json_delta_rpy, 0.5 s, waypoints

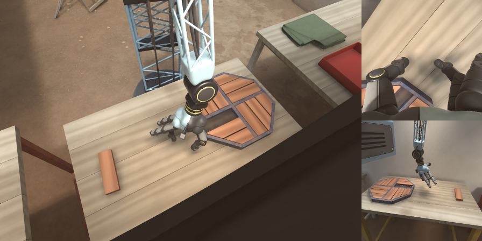R 707 -22 890, 20 -20 -96, -60 -80 4, 64, tips 0 -45 175, 30 125 157, 0 43 178, -30 124 157. Base. Camera 983 -105 1586, -47 12 -88, 22 97 1

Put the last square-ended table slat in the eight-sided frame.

{"arm": {"position": {"x": -8.7, "y": -191.3, "z": 1.5}, "rotation": {"roll": -0.7, "pitch": -1.9, "yaw": 26.0}, "thumb": {"thumb_x": 0.0, "thumb_y": -0.4, "thumb_z": 0.0}, "index": {"index_x": 0.0, "index_y": 0.0, "index_z": 0.1}, "middle": {"middle_x": 0.0, "middle_y": -0.5, "middle_z": 0.0}, "ring": {"ring_x": 0.0, "ring_y": -0.4, "ring_z": 0.5}}, "base": {"forward": 0.1, "left": 0.0, "turn_left": 0.0}}
